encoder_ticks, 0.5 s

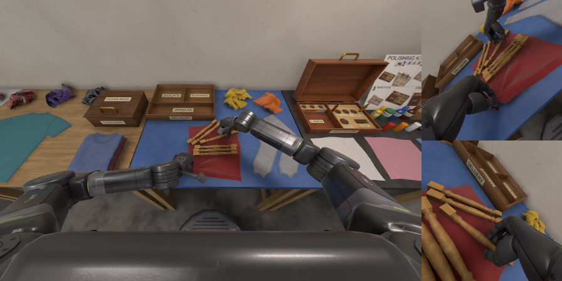R joints 49 28 -67 85 38 -55 29, 535 -77 16, 0 0 -100, 89 45 0, 23, tips 15 25 125, 21 63 126, 4 62 125, -12 60 122, -28 59 109. L joints 39 42 -80 131 10 -83 74, 320 95 35, -1 0 -100, -98 18 1, 0, tips 18 -47 125, 21 -61 126, 3 -46 125, -13 -47 122, -27 -49 109. Torso joints 361. Base. Head 0 54. Camera 67 0 623, 58 0 -82, 0 -100 0
2611,2363,1289,3013,2477,1424,2381,23,15,25,125,21,63,126,4,62,125,-12,60,122,-28,59,109,2492,2529,1134,3539,2160,1103,2893,0,18,-47,125,21,-61,126,3,-46,125,-13,-47,122,-27,-49,109,361,0,0,2048,2048,2668

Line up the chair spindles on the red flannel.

2611,2363,1290,3013,2477,1424,2381,58,15,10,125,21,83,126,4,83,125,-12,84,121,-28,85,109,2492,2529,1134,3539,2160,1103,2893,0,17,-68,116,20,-46,122,4,-42,122,-13,-48,122,-27,-49,109,361,0,0,2048,2048,2667
